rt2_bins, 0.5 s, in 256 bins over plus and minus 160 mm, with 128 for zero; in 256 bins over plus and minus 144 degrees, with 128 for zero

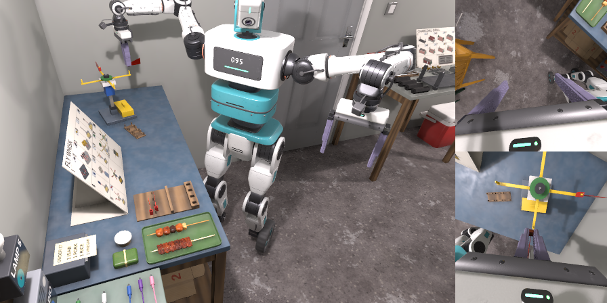R 60 -636 281, -3 2 -100, -50 -87 0, 12. L 351 472 325, 0 0 -100, 0 -100 0, 128. Base. Camera 1170 453 871, -72 -33 -60, -45 89 5

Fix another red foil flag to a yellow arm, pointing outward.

0 124 124 118 128 128 129 236 128 128 128 128 128 128 0 128 128 128
